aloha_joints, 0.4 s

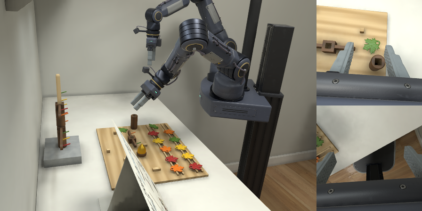R joints -30 37 4 89 -21 67 44, 446 3 286, 0 0 -100, 0 -100 0, 110. L joints 45 51 47 131 44 -69 120, 471 278 138, 63 30 -72, 43 -90 0, 49. Torso joints 574. Base. Camera 252 1440 591, 9 -93 -36, -99 -12 6
[0.793, 0.890, 0.824, 2.280, 0.767, -1.204, 2.097, 0.45, -0.524, 0.652, 0.073, 1.549, -0.366, 1.168, 0.771, 1.00, 0.574, 0.000, 0.000, 0.000]

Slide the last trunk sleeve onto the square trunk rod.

[0.701, 1.078, 0.741, 2.307, 0.645, -1.394, 2.219, 0.45, -0.525, 0.650, 0.074, 1.548, -0.365, 1.171, 0.771, 1.00, 0.573, 0.000, 0.000, 0.000]
